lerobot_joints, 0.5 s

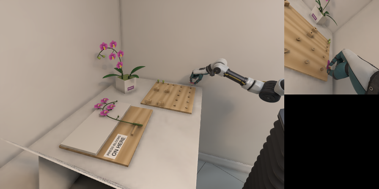R joints 25 34 87 26 -57 -3, 596 -477 871, 25 -18 -95, 97 1 25, 3, tips 15 35 125, 15 62 126, 6 44 69, -10 41 61, -22 40 55. Torso joints 306. Base. Camera 402 676 1333, 42 -78 -46, -87 -49 2
{"j1.pos": 25.1, "j2.pos": 34.4, "j3.pos": 87.3, "j4.pos": 25.7, "j5.pos": -57.0, "j6.pos": -3.3, "grip.pos": 3, "thumb_x.pos": 15.1, "thumb_y.pos": 34.6, "thumb_z.pos": 124.6, "index_x.pos": 15.3, "index_y.pos": 61.5, "index_z.pos": 125.6, "middle_x.pos": 6.2, "middle_y.pos": 43.9, "middle_z.pos": 68.8, "ring_x.pos": -9.6, "ring_y.pos": 41.1, "ring_z.pos": 60.7, "little_x.pos": -21.7, "little_y.pos": 40.2, "little_z.pos": 55.3, "t1.pos": 305.5, "forward.pos": 0.0, "left.pos": 0.0, "turn_left.pos": 0.0}

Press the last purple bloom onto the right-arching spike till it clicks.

{"j1.pos": 26.2, "j2.pos": 18.4, "j3.pos": 90.3, "j4.pos": -8.5, "j5.pos": -63.6, "j6.pos": -2.6, "grip.pos": 0, "thumb_x.pos": 15.4, "thumb_y.pos": 38.9, "thumb_z.pos": 123.5, "index_x.pos": 15.6, "index_y.pos": 57.2, "index_z.pos": 124.5, "middle_x.pos": 6.1, "middle_y.pos": 43.7, "middle_z.pos": 68.6, "ring_x.pos": -9.6, "ring_y.pos": 41.2, "ring_z.pos": 60.5, "little_x.pos": -21.4, "little_y.pos": 40.2, "little_z.pos": 55.3, "t1.pos": 305.5, "forward.pos": 0.0, "left.pos": 0.0, "turn_left.pos": 0.0}
